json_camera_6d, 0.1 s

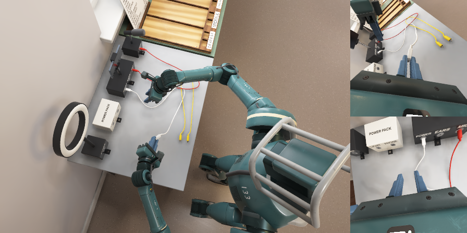R -131 -92 1138, -52 29 80, 14 -90 42, 30. L -92 108 1079, 17 -62 77, 53 71 46, 9. Base. Camera 1985, 5 -33 -94
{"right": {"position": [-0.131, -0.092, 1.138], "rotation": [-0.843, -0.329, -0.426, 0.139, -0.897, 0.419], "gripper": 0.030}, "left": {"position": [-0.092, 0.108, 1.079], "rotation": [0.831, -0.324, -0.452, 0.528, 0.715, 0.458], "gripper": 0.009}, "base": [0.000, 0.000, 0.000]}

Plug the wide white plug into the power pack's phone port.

{"right": {"position": [-0.119, -0.058, 1.103], "rotation": [-0.866, -0.290, -0.408, 0.060, -0.869, 0.491], "gripper": 0.030}, "left": {"position": [-0.104, 0.098, 1.070], "rotation": [0.882, -0.175, -0.438, 0.417, 0.723, 0.551], "gripper": 0.000}, "base": [0.000, 0.000, 0.000]}
